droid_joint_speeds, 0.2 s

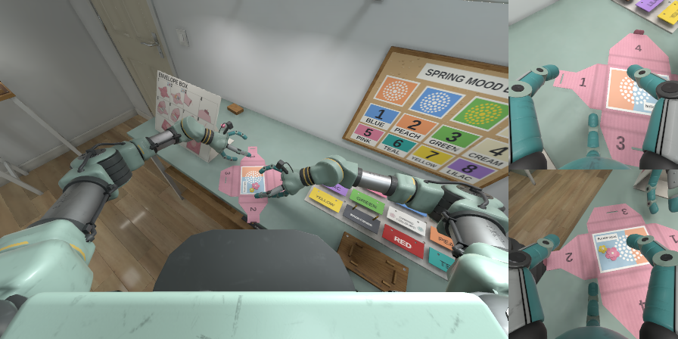R joints 54 48 -79 114 -108 41 -97, 436 -41 82, 14 79 -60, 80 -44 -40, 104, tips 0 -60 147, 52 30 147, -52 30 147. L joints 68 29 -83 63 -70 55 -145, 627 53 81, 14 -79 -60, -80 -45 40, 105, tips 0 60 147, 52 -30 146, -52 -30 146. Torso joints 392. Base. Head 0 52. Camera 102 0 620, 61 0 -79, 0 -100 0

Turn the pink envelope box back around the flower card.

[-0.10, -0.08, -0.03, -0.16, 0.01, -0.09, -0.11, 0.26, 0.000, 0.000, 0.000, 0.000, 0.000, 0.000, 0.000, 0.000, 0.000, -0.12, -0.08, 0.02, -0.12, 0.01, -0.04, -0.12, 0.26, 0.000, 0.000, 0.000, 0.000, 0.000, 0.000, 0.000, 0.000, 0.000, 0.000, 0.000, 0.000, 0.00, 0.00, 0.00]
